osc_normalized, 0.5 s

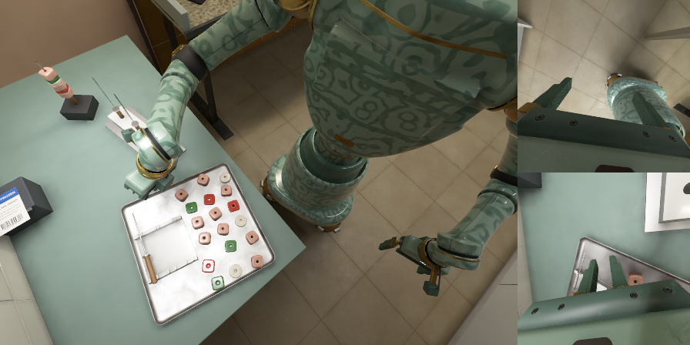R 567 -350 826, 31 -26 -91, -95 -8 -31, 22. L 305 323 674, 0 0 -100, 0 -100 0, 110. Base. Camera 606 -28 1413, -37 -19 -91, -54 84 5

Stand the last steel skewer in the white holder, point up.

[0.337, 0.259, -0.008, 0.459, 0.107, -0.316, 0.60, 0.000, 0.000, 0.000, 0.000, 0.000, 0.000, -1.00, 0.000, 0.000, 0.000]
